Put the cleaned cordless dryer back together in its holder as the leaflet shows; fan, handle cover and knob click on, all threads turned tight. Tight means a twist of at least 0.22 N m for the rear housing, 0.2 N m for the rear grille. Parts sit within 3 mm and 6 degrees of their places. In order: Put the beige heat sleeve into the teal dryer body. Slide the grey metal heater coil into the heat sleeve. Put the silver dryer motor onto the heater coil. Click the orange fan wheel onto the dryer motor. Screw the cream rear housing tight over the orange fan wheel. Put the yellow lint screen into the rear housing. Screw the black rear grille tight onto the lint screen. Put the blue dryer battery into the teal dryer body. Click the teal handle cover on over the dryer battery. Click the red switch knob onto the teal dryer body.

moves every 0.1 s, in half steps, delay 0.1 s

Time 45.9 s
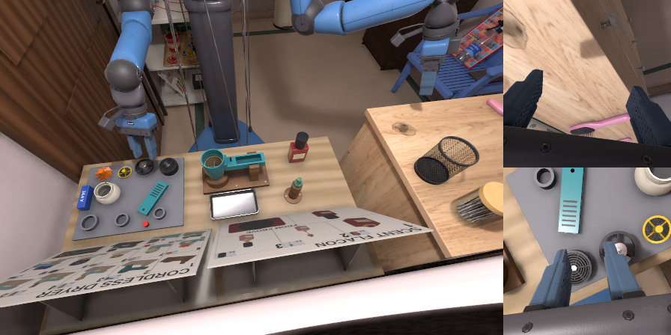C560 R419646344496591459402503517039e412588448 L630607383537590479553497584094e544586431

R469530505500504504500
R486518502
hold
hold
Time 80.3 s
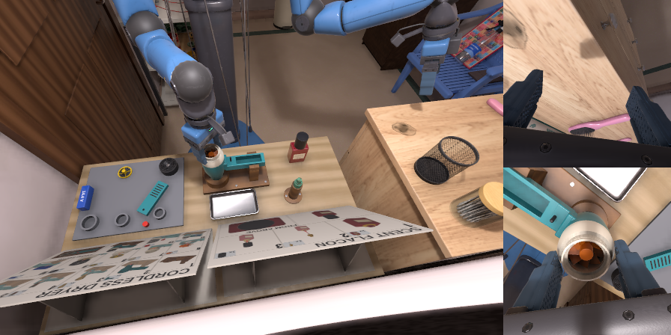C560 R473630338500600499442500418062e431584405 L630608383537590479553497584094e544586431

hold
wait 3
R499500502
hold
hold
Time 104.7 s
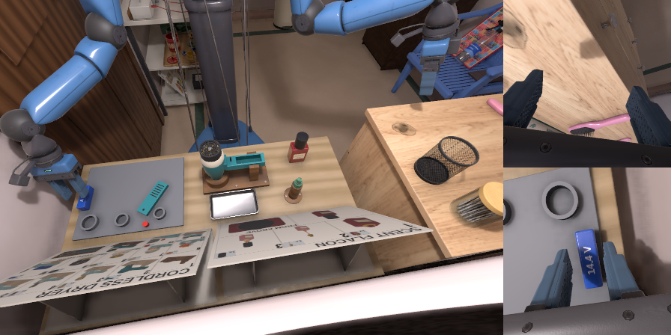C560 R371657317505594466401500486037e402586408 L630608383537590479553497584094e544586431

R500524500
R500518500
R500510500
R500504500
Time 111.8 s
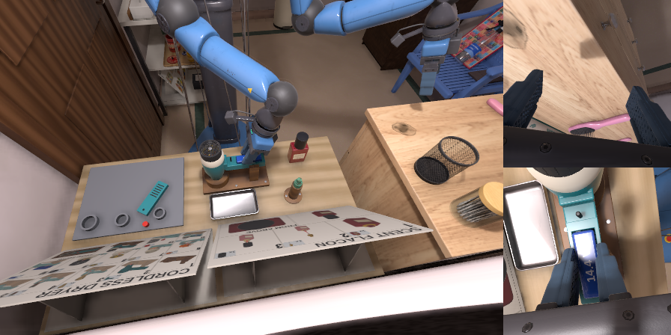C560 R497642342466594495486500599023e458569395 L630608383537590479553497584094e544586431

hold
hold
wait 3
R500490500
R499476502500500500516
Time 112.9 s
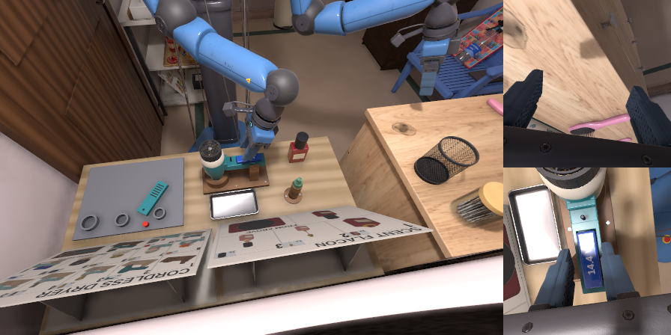C560 R497634341467594494483501599032e455572397 L630608383537591479553497584094e544586431

R447434486491482482500
R433450482486480478500
R426468478484476477500
R424482477483474481500
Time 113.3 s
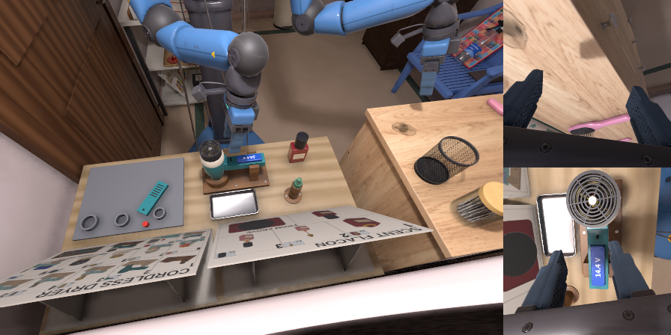C560 R486619338483597483471512595048e441581404 L630608383537591479553497584094e544586431

R423496476483472485500
R422506478483470490500
R418514477485470495500
R418520477486468502500
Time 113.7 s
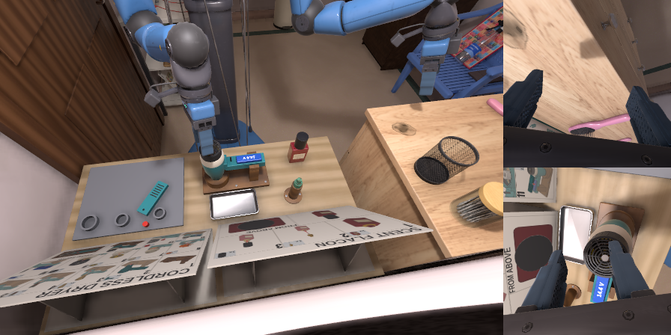C560 R469618333501595469454528584048e426587414 L630608383537591479553497584094e544586431

R421528476490468513500
R424532477492472521500
R429538477495474524500
R429544477499474526500
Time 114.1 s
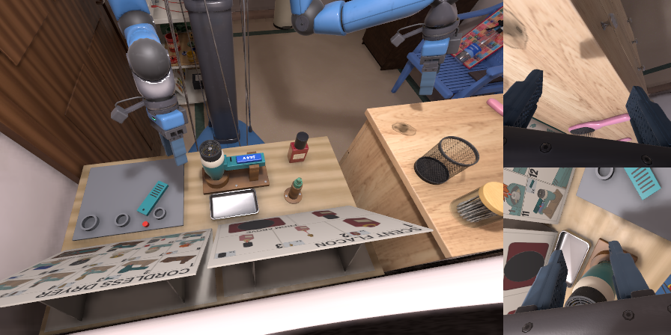C560 R451624328502593462433529568048e419589421 L630607383537590479553497584094e544586431

R426554478501476527500
R426562478501476527500
R430572480501478525500
R437582483500482522500
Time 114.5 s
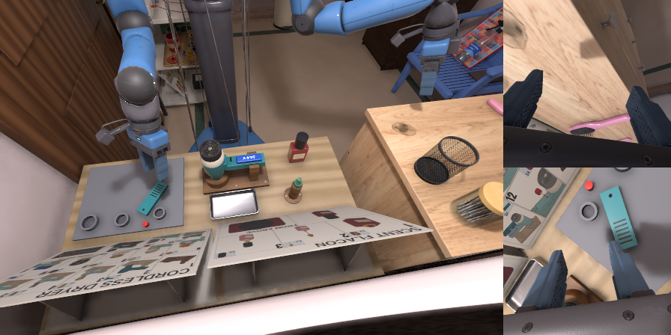C560 R435636323491592462417514553048e417589421 L630608383537591479553497584094e544586431

R451584486500486518500
R467582491501488512500
R483564494501492507500
R495542497500496504500
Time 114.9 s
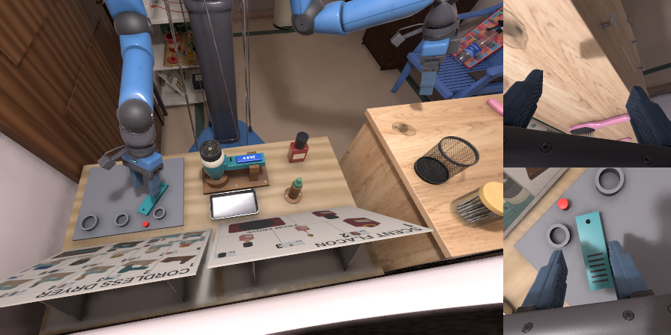C560 R424654319484591461410502543048e417589419 L630607383537590479553497584094e544586431

R498520499
hold
R501500503500500500500
hold
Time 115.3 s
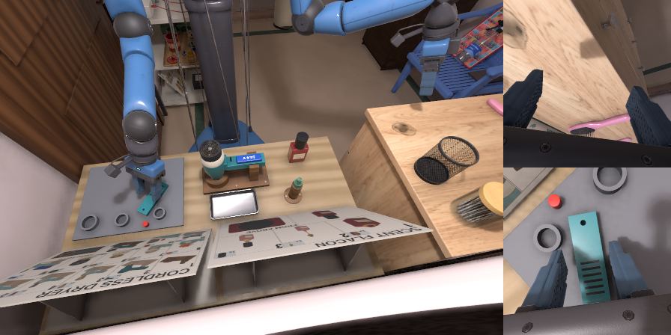C560 R423660319483591461409500541048e417589418 L630608383537590479553497584094e544586431

R500500500
R500508500
R500520500
R500526500
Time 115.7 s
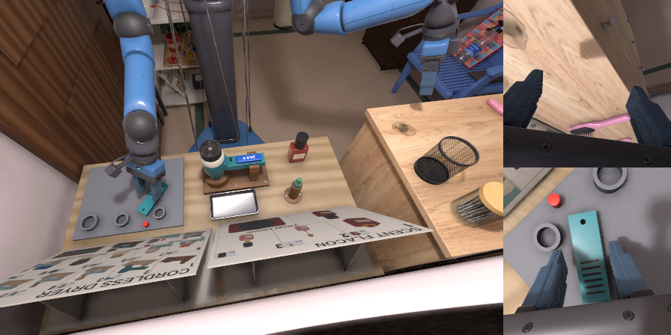C560 R423661319483591461409500541048e417589418 L630608383537590479553497584094e544586431

R500524500
R500518500
R500512500
R500506500
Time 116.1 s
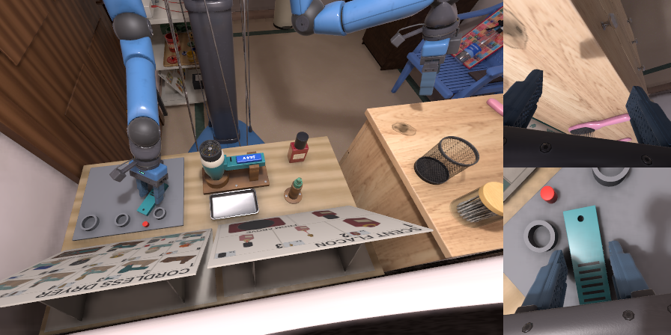C560 R423666319483591461409500541048e417588416 L630608383537590479553497584094e544586431

hold
R500500500
R500500500500500500460
R500500500500500500460
R500498500500500500460
hold
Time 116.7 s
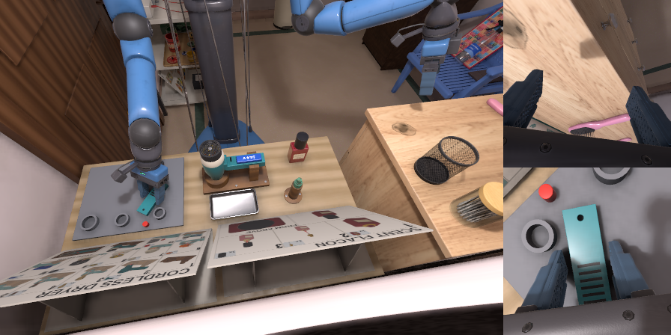C560 R423667319483591461409500541048e417588416 L630608383537590479553497584094e544586431

R499500502
R499500502500500500490
R499500502500500500490
R500500500500500500490
hold
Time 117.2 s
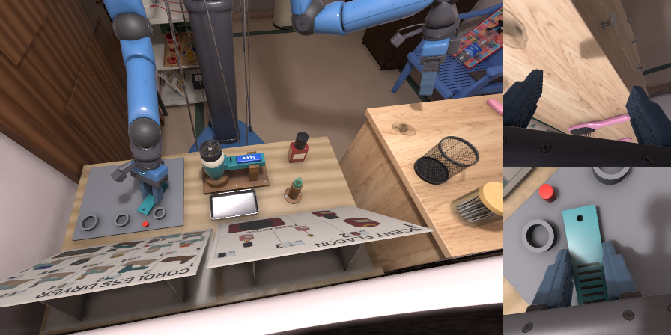C560 R423667319483591461409500541035e417588416 L630608383537590479553497584094e544586431

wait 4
R500490500
R500476500
R504458497500502500500
R512442494500508500500
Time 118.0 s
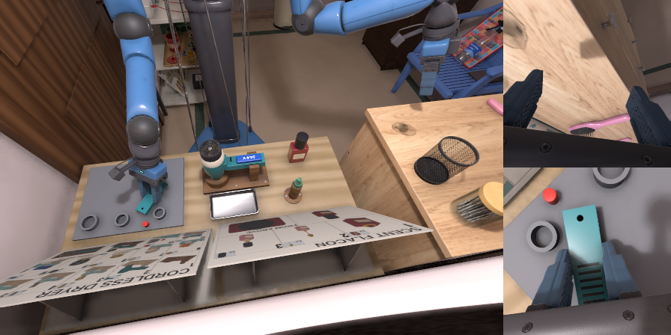C560 R423663319483591461409500541035e417589417 L630608383537590479553497584094e544586431

R528426487501512498500
R545416479501516498500
R559420473503520499500
R572430470504524497500
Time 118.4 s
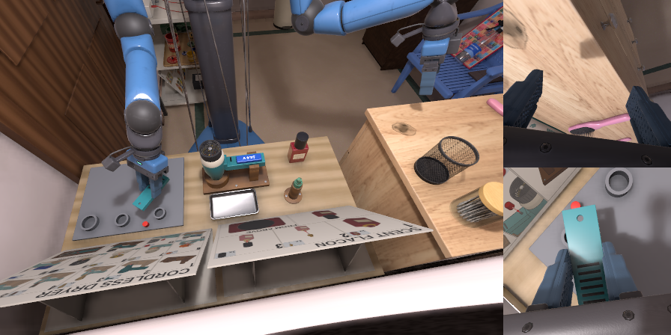C560 R430646316480591463414501550035e419588415 L630607383537590479553497584094e544586431

R582438472504528497500
R588446478503532499500
R592456484503534499500
R593462491503536499500
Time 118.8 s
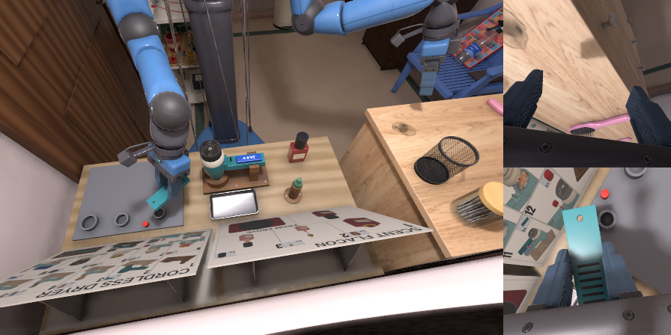C560 R449633310473592470427501569035e428583401 L630608383537590479553497584094e544586431

R593470500503538499500
R594478507502538501500
R597484515500536500500
R599490525499536502500
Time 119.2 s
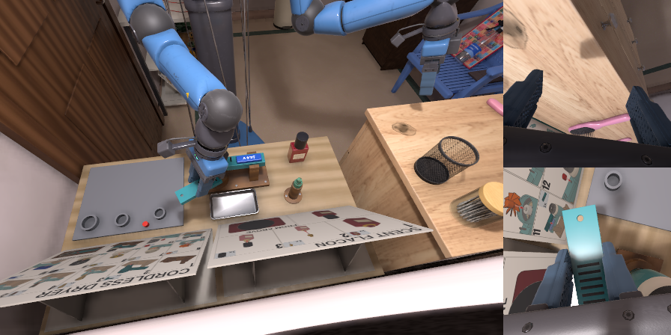C560 R470628311465592481450499587035e443574389 L630608383537590479553497584094e544586431

R596498539499534502500
R590506554499530502500
R576516569499526502500
R562522580499522502500
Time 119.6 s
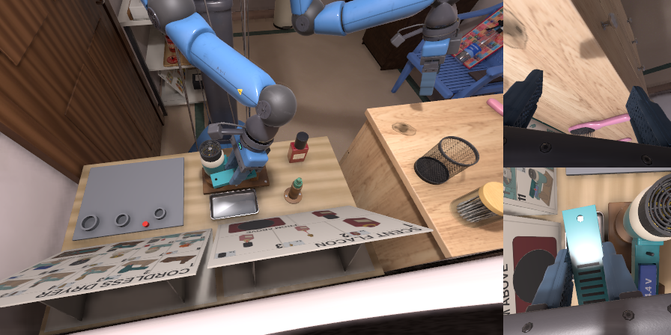C560 R491628320460591489473500596035e458562384 L630608383537590479553497584094e544586431

R535526585500516500500
R511526580500512500500
R495520562500510500500
R492510536500506500500
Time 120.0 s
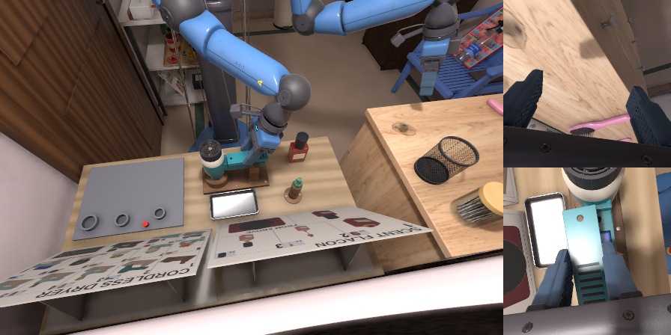C560 R497633337458590493483500599035e462565392 L630608383537591479553497584094e544586431

R495506515
R498502504
hold
hold
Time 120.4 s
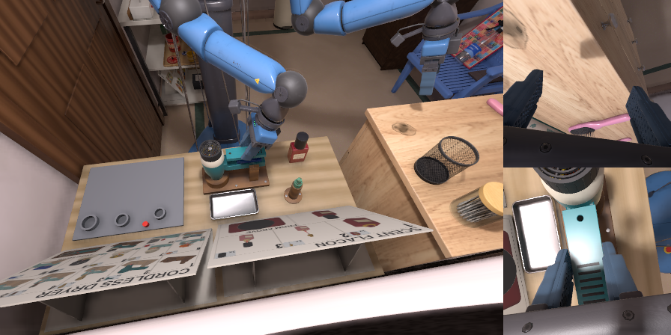C560 R496635342458590494486500599035e460568395 L630608383537590479553497584094e544586431

hold
hold
hold
hold
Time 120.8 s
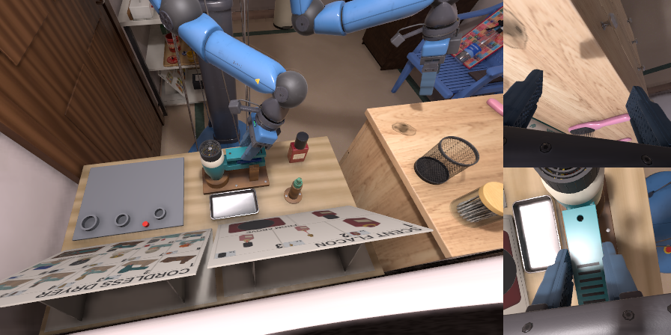C560 R496635342458590494486500599035e460568395 L630608383537590479553497584094e544586431

hold
R498502499
R498506499500502500500
R500508500
R500508500
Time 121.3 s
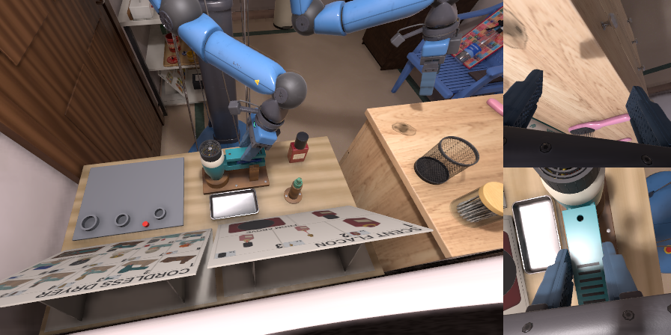C560 R496636341458590494487500599035e460568395 L630608383537591479553497584094e544586431

R500508500
R500510500
R500510500
R500508500
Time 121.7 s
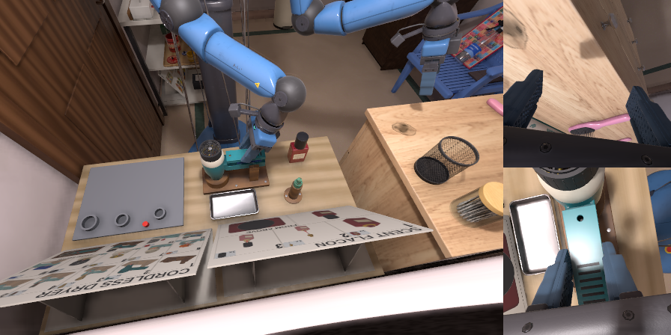C560 R496638341458590494487500599035e461567394 L630608383537590479553497584094e544586431

R500508500
R499510502
R499514502
R500516500
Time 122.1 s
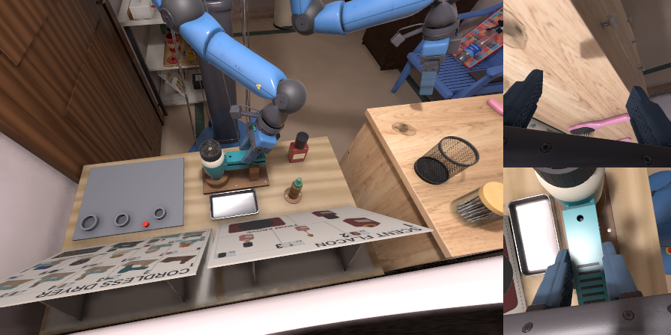C560 R496639341457590494487500599035e462566393 L630607383537590479553497584094e544586431

R500516500502500496500
R499514502
R499516502
R499520502
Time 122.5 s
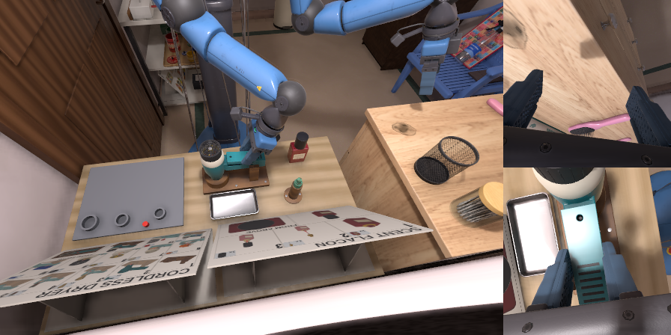C560 R496640341457590494487500599035e462565393 L630607383537590479553497584094e544586431

R499522502
R497526501
R497530501
R497532501
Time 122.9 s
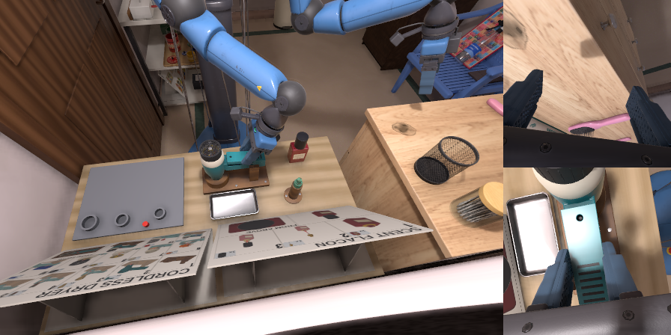C560 R496640341457590494487500599035e463564392 L629607384537590479553498584094e544586431

R502502496500500500500
hold
hold
hold
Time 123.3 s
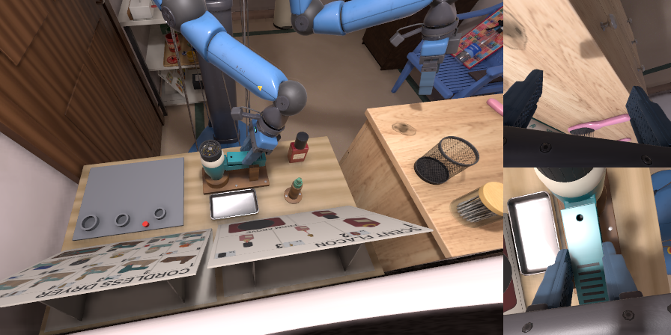C560 R497640341457590494486500599035e463565393 L630608383537591479553497584094e544586431

hold
hold
R499492497
R498482499
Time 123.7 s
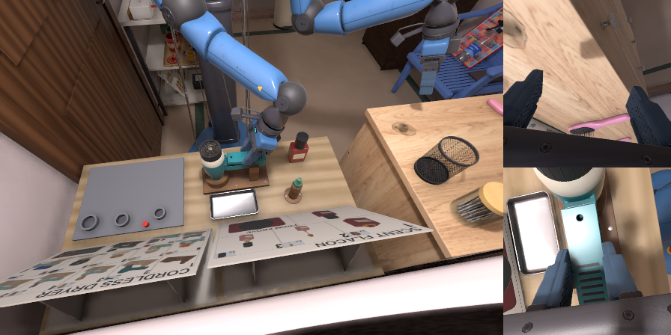C560 R497640341457590494487500599035e463565393 L630607384537590479553497585094e544586431

R500478500
R500480500
R500488500
hold
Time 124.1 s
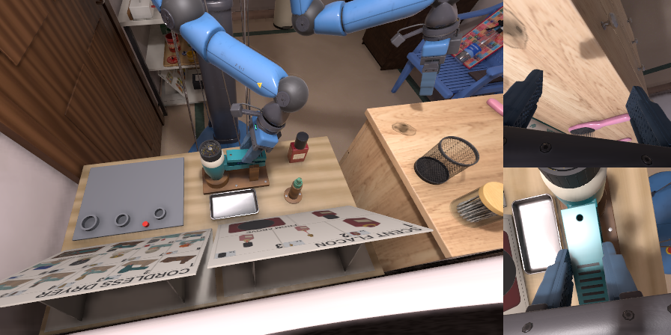C560 R497636341457590494486500599035e461566394 L630607383537591479553497584094e544586431

R500498500
hold
R499500502
R498504504
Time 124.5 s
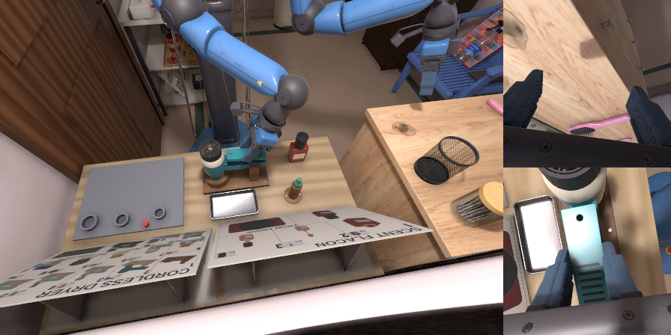C560 R497636341457590494487500599035e461566394 L630608383537591479553497584094e544586431

R498508504501502498500
R498510504
R499510502
R500510500
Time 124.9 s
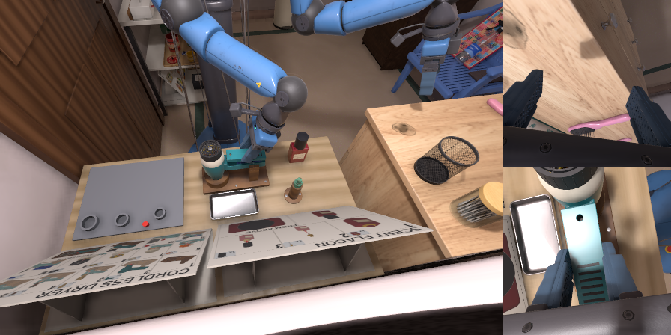C560 R496637341457590495487500599035e461566394 L630607383537590479553497584094e544586431

R500510500
R500510500
R500512500
R500516500
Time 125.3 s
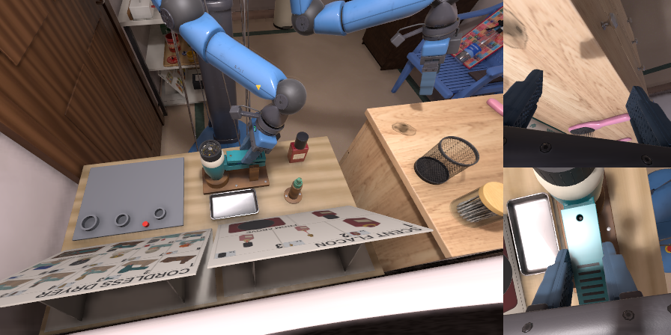C560 R497639341458590495487500599035e461566393 L630607383537590479553497584094e544586431

R500516500
R500516500
R500516500
R499518502
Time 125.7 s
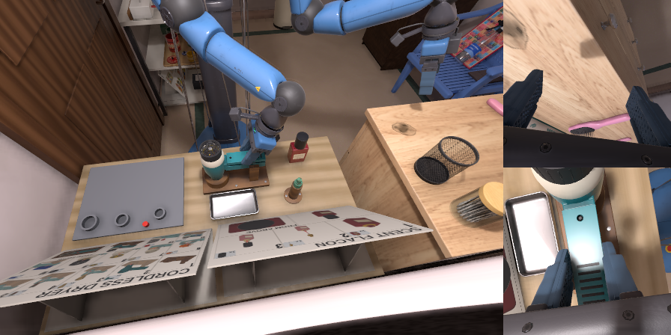C560 R496640341458590495487500599035e462565393 L629607383537590479553497584094e544586431

R500510500
R500514500
R500518500
R500520500
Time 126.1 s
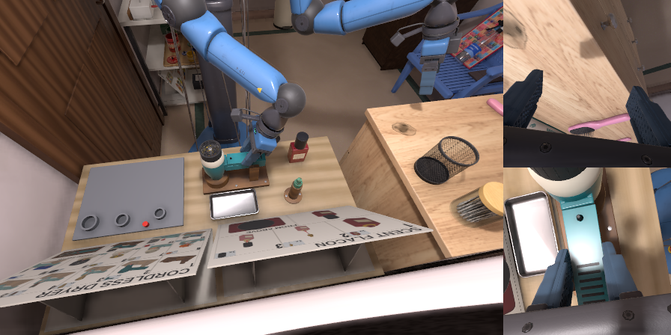C560 R497642341457590494488501599035e463564392 L629607384537590479553498584094e544586431

R500522500
hold
hold
R498512499
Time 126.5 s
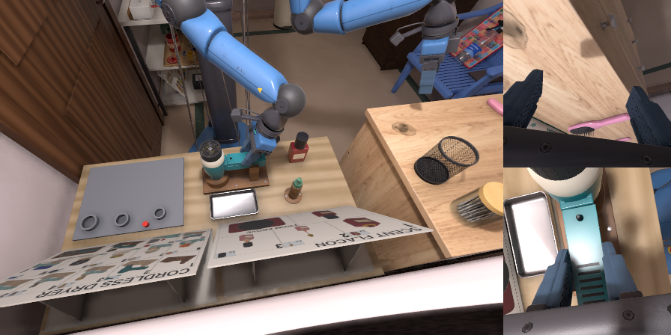C560 R496642341457590494488501599035e464563392 L629607384537590479553498584094e544586431

R498502499504498497510
R500500500503498499508
R500500500501500498500
hold
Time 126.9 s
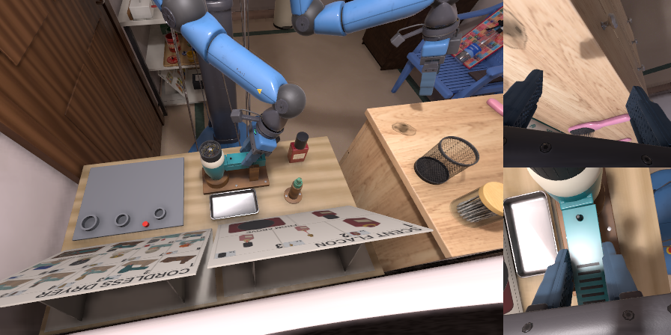C560 R496642341456590495487500599035e463565393 L630608383537591479553497584094e544586431

hold
hold
hold
hold
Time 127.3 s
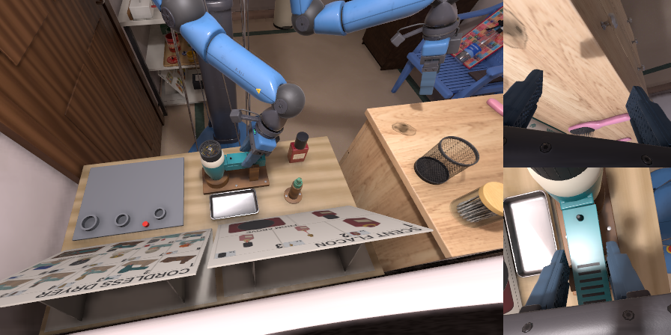C560 R496642341457590495487500599043e462565393 L630607383537590479553497584094e544586431

hold
hold
hold
R500486500
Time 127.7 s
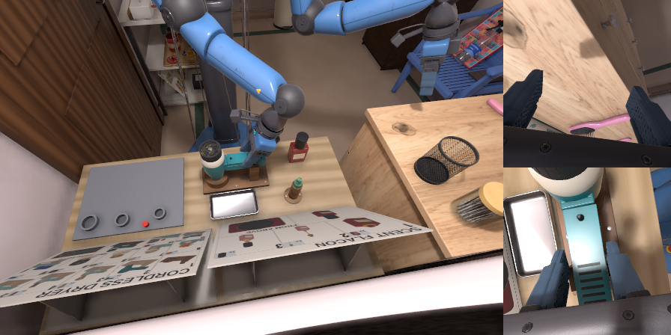C560 R496642341457590495487500599043e462565393 L630608383537590479553497584094e544586431

R498468499500498500487
R493450497501494498500
R482436491500492496500
R464434478496486489500
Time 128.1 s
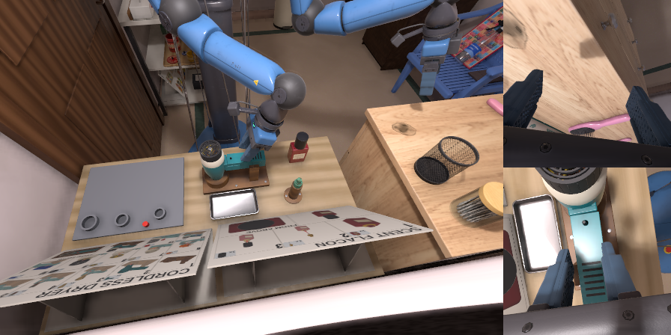C560 R496634341459591494484500599030e460568395 L630608383537591479553497584094e544586431

R444436469493482483500
R428448461490476475500
R416464453485472471500
R410478448482466472500
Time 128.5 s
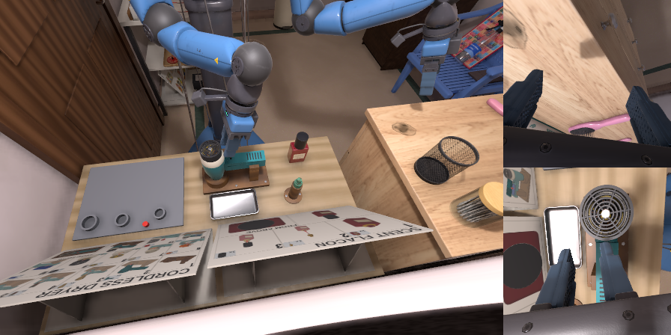C560 R483621333476595482470510595030e446578400 L630608383537591479553497584094e544586431

R410488448481462475500
R410498448480460482500
R408508447482458491500
R409518445487458505500
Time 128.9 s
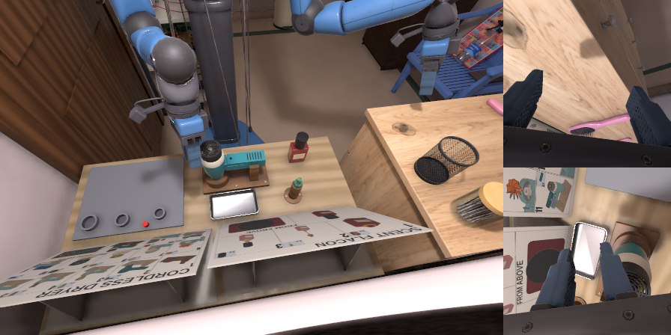C560 R463619322500594466447529580030e428586409 L630607383537590479553497584094e544586431

R409526445490458517500
R410538446492460525500
R413548450496464531500
R419558452499468530500
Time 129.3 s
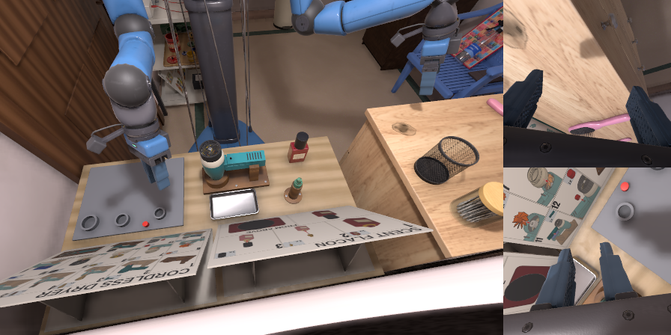C560 R443626310500592460421525557030e421587409 L630607383537590479553497584094e544586431

R424568455500470529500
R436580463501476525500
R446588470501480521500
R461590479499484515500
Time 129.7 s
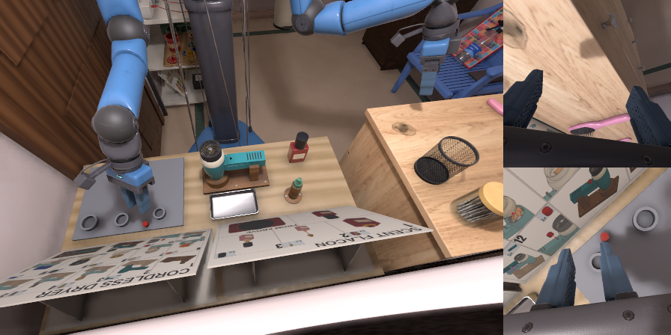C560 R427642300490591460408507539030e419585404 L630607383537590479553497584094e544586431

R477586487499486511500
R489566495501490507500
R496542498
R500520500499498502500
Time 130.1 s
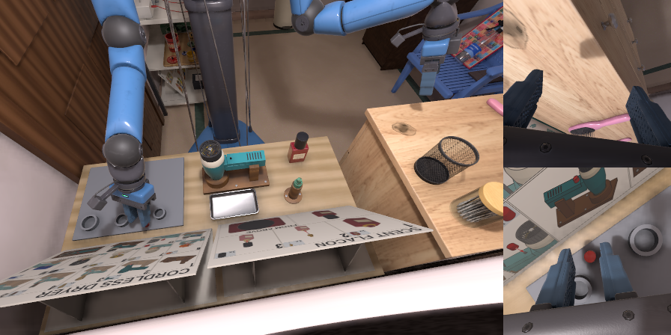C560 R422658298488590459405501530030e419583398 L630608383537590479553497584094e544586431

R502506501
hold
hold
R500512500
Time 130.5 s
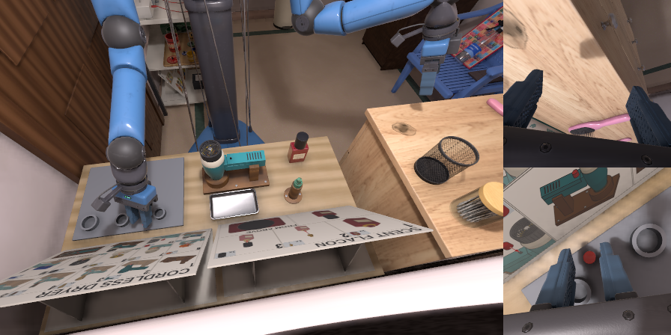C560 R422660298487590459404500529030e419583398 L630608383537590479553497584094e544586431

R500522500 L500500500
R500524500
R500524500
R499520502
